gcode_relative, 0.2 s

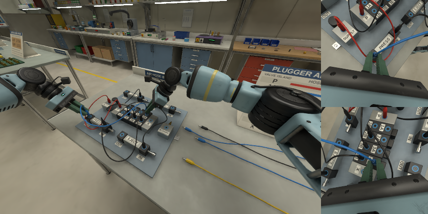R 604 54 75, -2 58 -81, 100 2 -1, 12. L 593 358 75, 2 -59 -81, -100 -1 -1, 12. Base. Head -1 41. Camera 212 -1 429, 76 -1 -65, -1 -100 0

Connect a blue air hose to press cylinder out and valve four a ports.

T1 G91 G1 X0.2 Y0.1 Z-3.7 A0.0 B0.0 C0.0 S0.0
T2 G91 G1 X0.7 Y-0.4 Z-3.7 A0.0 B0.0 C0.0 S0.0
